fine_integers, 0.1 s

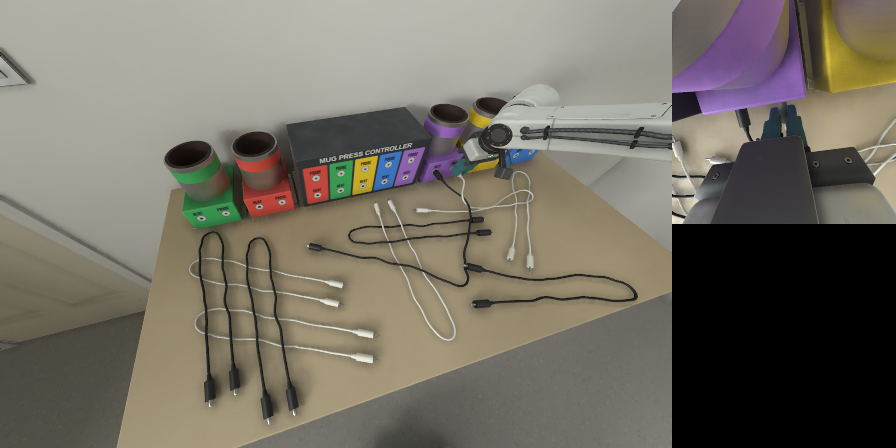R 918 -303 53, 32 0 -95, 2 -100 0, 12. Base. Head -14 54. Camera 512 177 496, 56 -15 -81, -25 -97 0
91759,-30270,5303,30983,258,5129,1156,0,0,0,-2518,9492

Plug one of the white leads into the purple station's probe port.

93017,-30186,5364,30935,273,5315,14,10,0,2,-2544,9497
